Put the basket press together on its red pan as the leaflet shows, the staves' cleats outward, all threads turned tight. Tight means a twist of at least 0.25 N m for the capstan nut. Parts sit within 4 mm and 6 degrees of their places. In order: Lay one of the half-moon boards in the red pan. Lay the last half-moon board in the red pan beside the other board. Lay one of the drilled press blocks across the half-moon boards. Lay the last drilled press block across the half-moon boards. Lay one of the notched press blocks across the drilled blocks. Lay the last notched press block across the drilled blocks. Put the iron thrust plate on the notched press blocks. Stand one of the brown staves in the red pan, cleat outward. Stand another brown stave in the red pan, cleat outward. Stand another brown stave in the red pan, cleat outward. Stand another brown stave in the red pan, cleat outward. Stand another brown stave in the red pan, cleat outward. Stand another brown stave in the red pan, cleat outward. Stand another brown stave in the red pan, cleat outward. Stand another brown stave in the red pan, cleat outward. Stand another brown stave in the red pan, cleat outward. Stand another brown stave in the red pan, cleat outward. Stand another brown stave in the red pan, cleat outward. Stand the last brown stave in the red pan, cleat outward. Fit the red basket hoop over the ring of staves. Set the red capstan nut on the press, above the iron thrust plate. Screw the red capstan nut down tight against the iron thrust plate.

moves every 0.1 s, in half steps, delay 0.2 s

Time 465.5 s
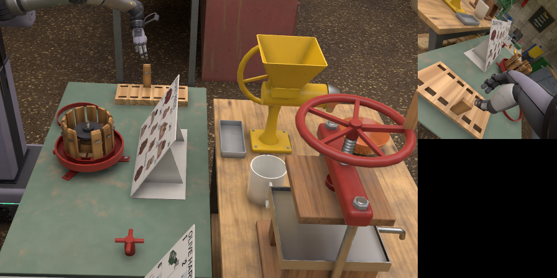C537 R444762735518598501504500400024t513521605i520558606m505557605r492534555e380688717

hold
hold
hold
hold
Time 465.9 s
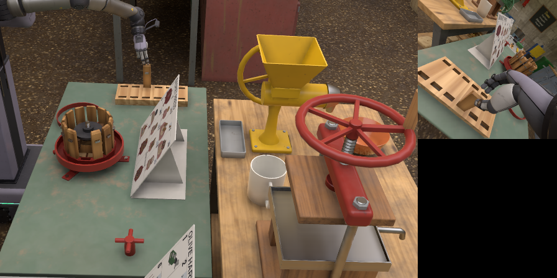C537 R445766736519598501505500400024t513521605i520558606m505557605r492534555e380691719

hold
hold
hold
R499498499
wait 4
R499512501t500502500i500498500m500499500
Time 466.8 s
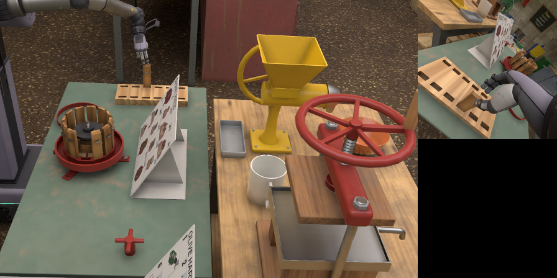C537 R445766736519598501505500400024t513521605i520558606m505557605r492534555e380691718

R499526501t500503500i500496500m500497500
R500540500t500505499i499497499m500498499r500500499
R500542500t500502500i500498500m500498500r499500500
R499530501r500500501
Rr500500501
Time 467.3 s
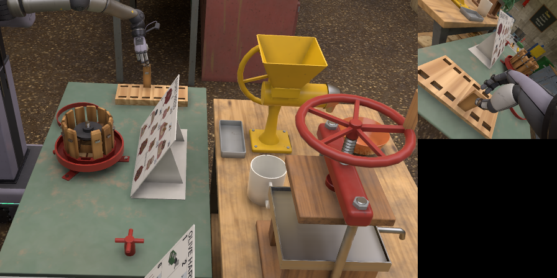C537 R445771736519598501505500400017t513524604i520554605m505555605r492534555e380695720

hold
Rt500505500i500495500m500496500
Rt500506500i500494500m500495500
Rt500506500i500493500m500495500
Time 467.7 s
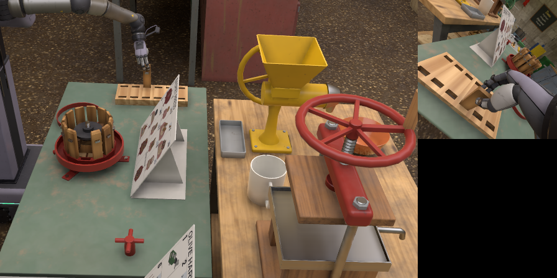C537 R445774736519598501505500400017t513524605i520554606m505554605r492534556e380697720

Ri500495500m500495500
Rt500503499i499497499m500499499
Rt500506498i499497498m500499499r500500498
hold
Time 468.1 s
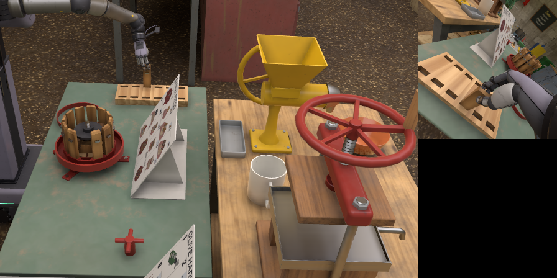C537 R445774736519598501505500400009t513527606i521549607m505549606r492534556e380697720

Rr500500497
Rm500498499
hold
hold
R500490500r500501499
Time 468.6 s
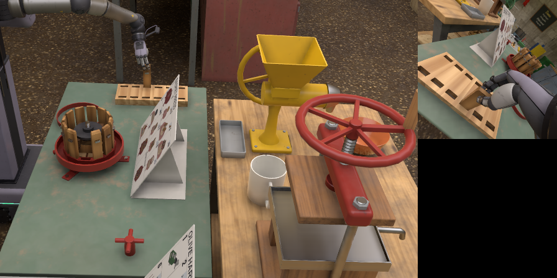C537 R445774736519598501505500400008t512528605i520549606m505550605r492534553e380697720

R499482501e505488487
R497472500
R497464500
R499444501
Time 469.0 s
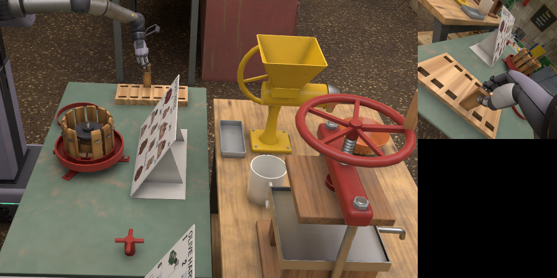C537 R445772736519598501505500400008t512528605i520549606m505550605r492535552e381696719

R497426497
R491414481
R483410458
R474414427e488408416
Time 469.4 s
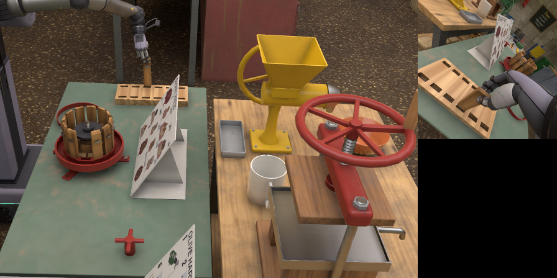C537 R445762735519598501505500400008t512528605i520549605m505550605r492535552e380688717

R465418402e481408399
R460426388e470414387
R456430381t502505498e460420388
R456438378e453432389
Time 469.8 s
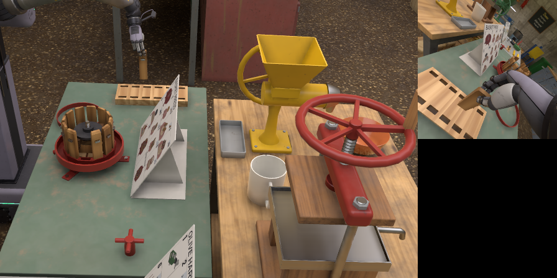C537 R440748721520598501505500400008t512528605i520549605m505550605r492535552e378673702

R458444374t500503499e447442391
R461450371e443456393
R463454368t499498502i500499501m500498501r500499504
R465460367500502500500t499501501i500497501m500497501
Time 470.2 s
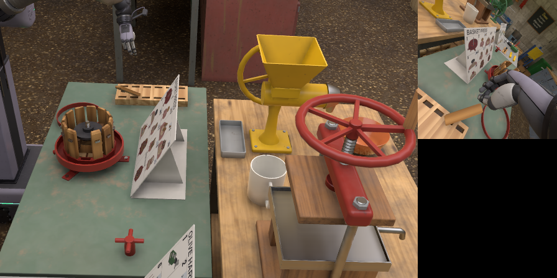C537 R434739700520598501505500400002t513533603i520546605m505548604r492535552e369662684

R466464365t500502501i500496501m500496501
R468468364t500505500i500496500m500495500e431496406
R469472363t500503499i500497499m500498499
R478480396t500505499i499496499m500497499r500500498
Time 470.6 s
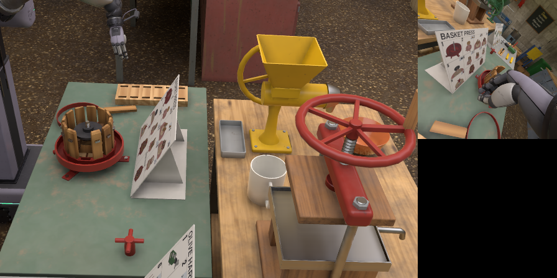C537 R428732678520598501504500400000t513534605i520544606m505544606r492534556e358658668

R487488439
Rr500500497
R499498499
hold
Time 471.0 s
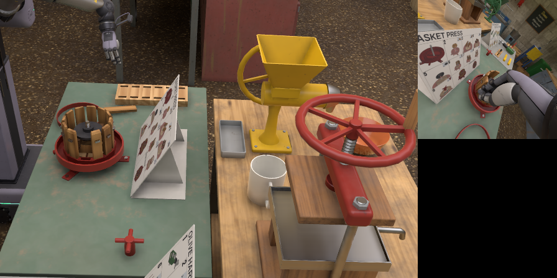C537 R425730664520598501504500400000t512535605i520542606m505543605r492534554e351659660

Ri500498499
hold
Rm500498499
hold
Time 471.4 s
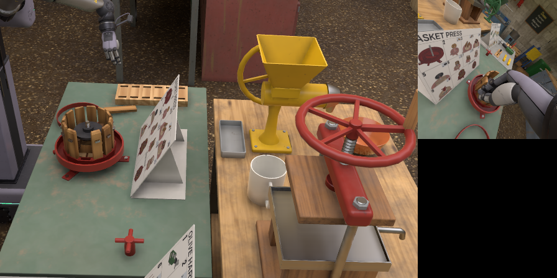C537 R425730664520598501504500400000t512536605i520542605m505543605r492534553e351659660

hold
hold
R499498501
Rr500501499
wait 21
Rt500501500i500503501m499497498
Rt500487502i501516503m499491489r500500501
Rt500477503i497534502m498488474r500499502
Rt498463500i494540499m500494463r500499503
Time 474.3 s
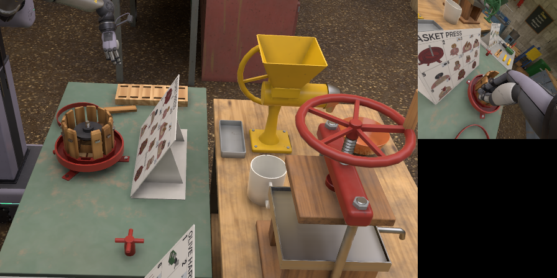C537 R425730664520598501504500400000t513533605i521547607m504540603r492535552e351659660

Rt500465497i492527497m501502470r500499503
Rt501475496i495517496
Ri497508498
Rm500501498
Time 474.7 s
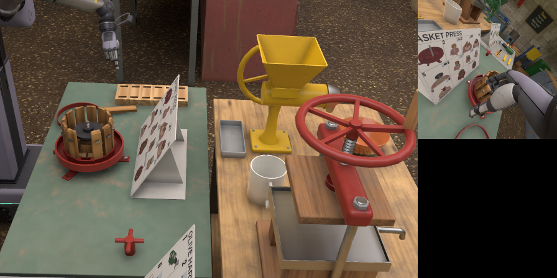C537 R425730664520598501504500400052t512495605i514585605m505535564r492534555e351659660

Rt500503501i499497501
R497490506t500506502i500495502
R494484508501498501500t500501500i500496501
R488504519500494503500t500505500i500494500
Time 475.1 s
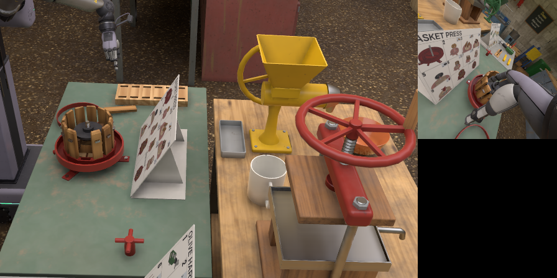C537 R425730664520598501504500400055t513493604i513586605m505536563r492533555e351659660

R479540530500490506500t500506500i500494500
R470584544498486510500
R464614552498484510500t500504501i500496501m500500498r500500499e538528512
R459632556498482513500t499504500i499495500m500501500r500501500e549538518
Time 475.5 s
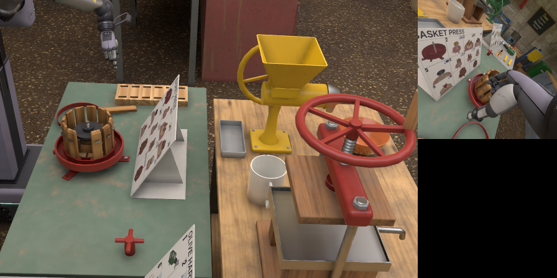C537 R423735668517599502509500400045t513499605i513579605m505536563r492533555e352659661

R458638558498482513500e557546524
R459640559498480513500t500507499m500500501r500500501e564552534
R462640562498478513500t500502500i500497500e567560544
R463640563497478514500t500502500i500497500e570568553
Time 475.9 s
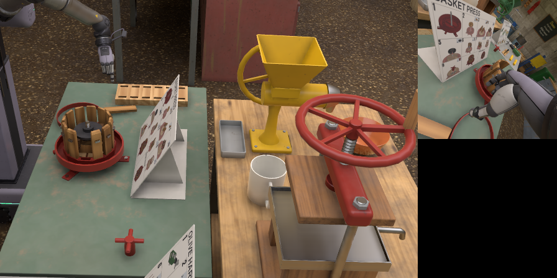C537 R416757677510600502519500402038t512504605i512574605m505537562r492534555e361666664

R466638564497478514500i500498500e568578560
R472632553497482511500t500503500i500498500m500500498r500500498e560582556
R478622539498486507500t500502500i500499500m501500500r500500499e547580549
R486586523498492504500i500496500m500500499e531562534
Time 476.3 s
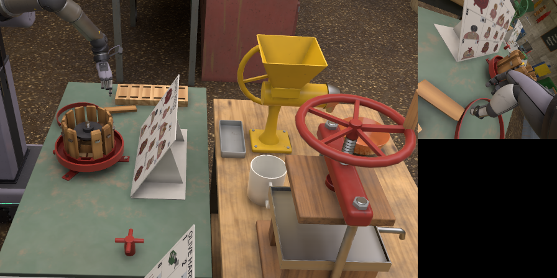C537 R411780687502600500531499405035t512506605i512571605m505537562r492534556e372678674

R492548512i501500500m500500501r500500501
R497516506500498500500t500502500i500497500
Rt500500499i500502500
hold
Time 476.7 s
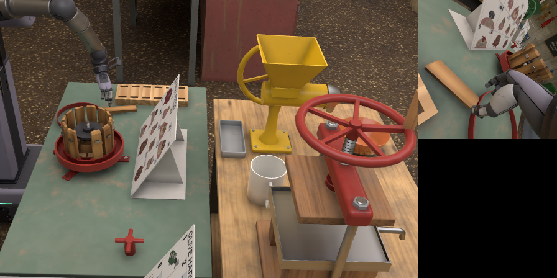C537 R409791690500600499534500406032t512508605i513569606m505537562r492534555e376686678

Rt500499500
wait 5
R498498504
hold
hold
hold
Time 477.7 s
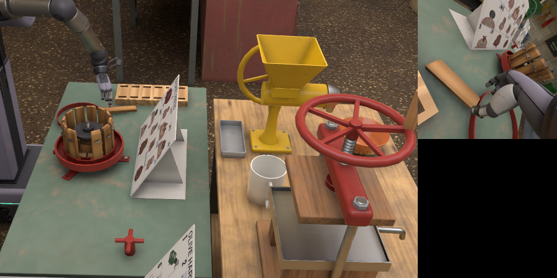C537 R409791690500600500534500406033t512508605i512571605m505537562r492534556e376686678

hold
R500514503500502500500
R500528503t500501500
R500538503t500505500i500496500m500500499r500500499
R500538503500502500500t500502500i500498500m499500500r500500499
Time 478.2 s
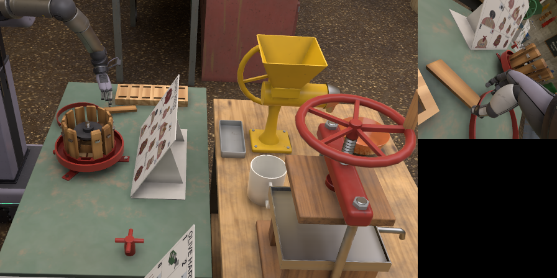C537 R409792690500600500534500406033t512508605i512571605m505537562r492534556e377687679

R500534503t500504500i500496500m500500499
R500530503t500499500i500499500m500500501r500500501
R499528501t500504500i500496500m500500499r500500499
R499524501t501500500i500501500m500500501r500500501
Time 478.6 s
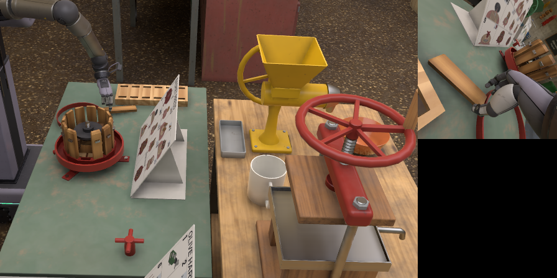C537 R409799690500600500533500405028t512511605i512567606m505537562r492534555e378692681

R497518503t501500500i500501500
Rt500499500r500500501
hold
Rt499504500i500495500
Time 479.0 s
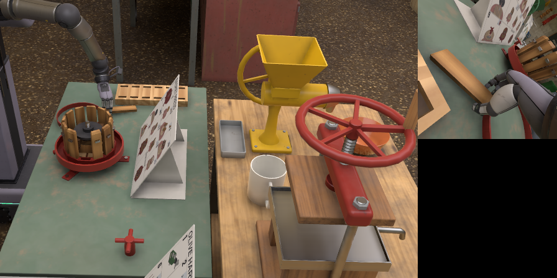C537 R409803690500600500533500405027t513512605i512567606m505537563r492534556e379695682

R499498501t500505500
Rt500505500i500495500
Rt500505500i500494500
Rt500504500i500494500
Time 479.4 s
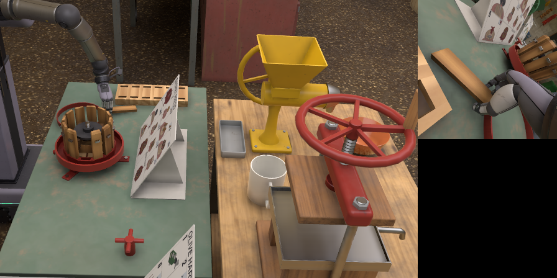C537 R409803690500600500533500405023t513515605i513564606m505537563r492534556e379695682

Rt500505500i500494500
Rt500503499i500496499m500500499r500500499
Rt500504499i501495499m500500497r500500498
Rr500500497
Rm500500497
Rm500500497r500500498
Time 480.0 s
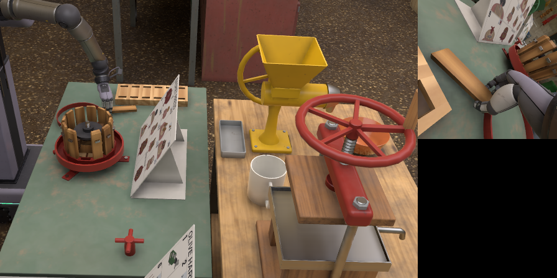C537 R409803690500600500533500405019t513517605i513560606m505537560r492534554e379695682

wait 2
R503474503
R510450505
R518430508r500501499e491456484
R522426509
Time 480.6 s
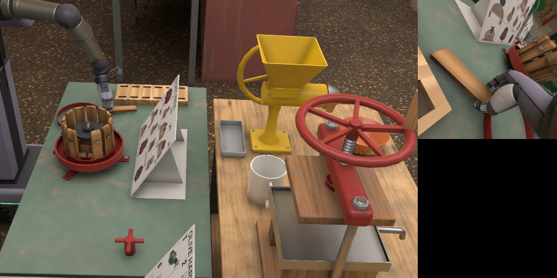C537 R410801690500600500533500405019t513517605i513560606m505537558r492534552e378693681

R528428513
R535432514
R542438519
R549442521
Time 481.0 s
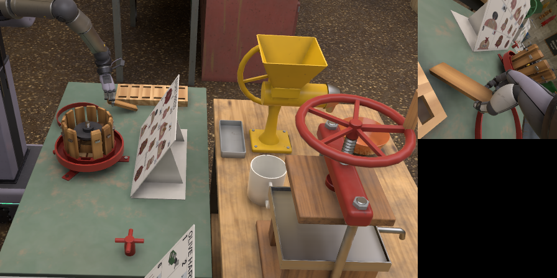C537 R414790691500600500533500405019t513517605i513560606m505537557r492535551e377685680

R554448521
R558454522
R563460524
R564466526e509508524
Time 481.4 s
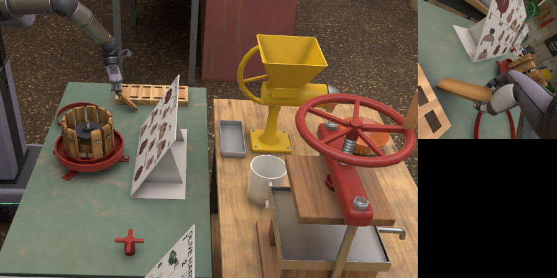C537 R422781694500600500533500405018t513517605i513560606m505537557r492535551e377682682

R562468527e510516523
R557466524e510512526
R540456517e504496516
R522444509
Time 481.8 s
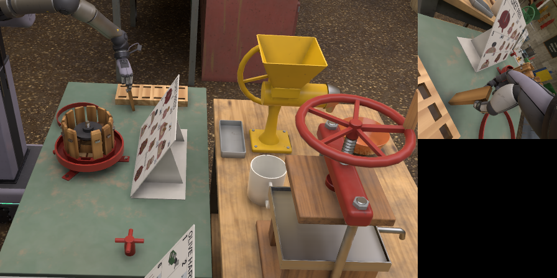C537 R433775698500600500533500405018t513517605i513560606m505537557r492535551e378683686

R507436505
R499438501
R499454501t501504499i500496499
hold
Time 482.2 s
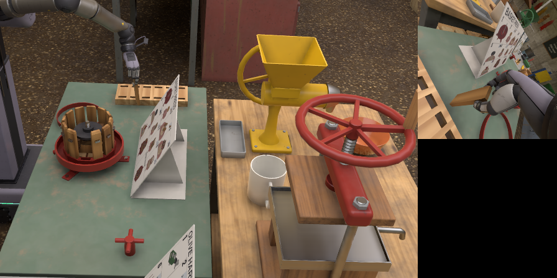C537 R437767699500600500533500405018t513517605i513560606m505537557r492535551e377679686

hold
hold
hold
R497490503500490500500
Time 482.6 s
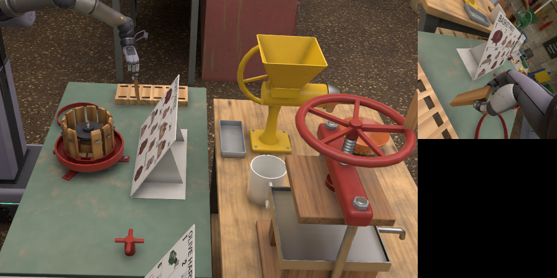C537 R437763699500600500533500405019t513517604i513560605m505537557r492535551e377677686

R497484506500478500500
R494482514499456501500
R491484522497436503500e481474471
R487488536497416503500e477472466
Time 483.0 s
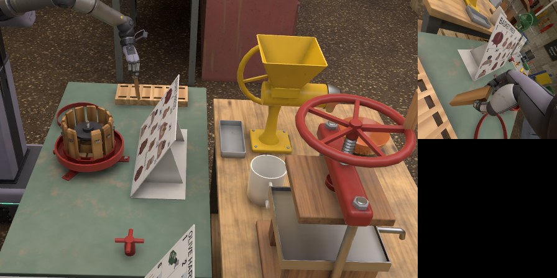C537 R437761700500600500539500408019t513517604i513560605m505537557r492535551e376675685

R485490546497404503500e476474462
R485492546497398503500e475476461
R487492539496396501500e474482456
R489494529497402500500
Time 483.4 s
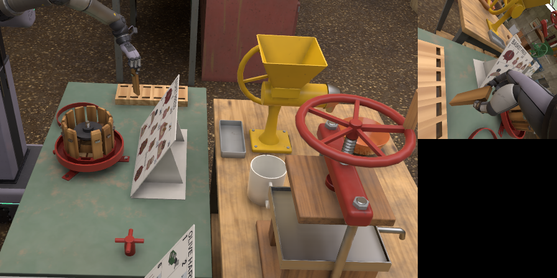C537 R435760705499600498577499436019t513517604i513560605m505537557r492535551e372670679

R492498518497410500500
R494502511497430500500
R495508507497450500500
R497506506500470500500
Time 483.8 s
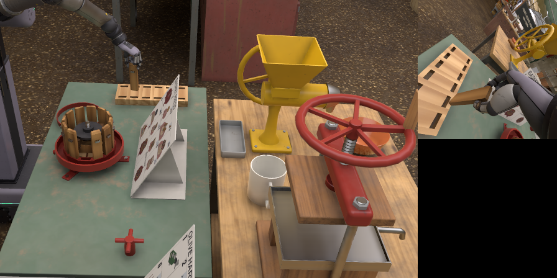C537 R434759709500600495599499485019t513517604i513560605m505537557r492535551e368669672

hold
hold
hold
hold
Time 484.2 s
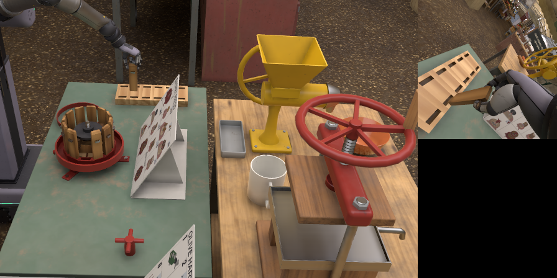C537 R434760710501600495600499503019t513517604i513560605m505537557r492535551e367669671

hold
hold
hold
hold
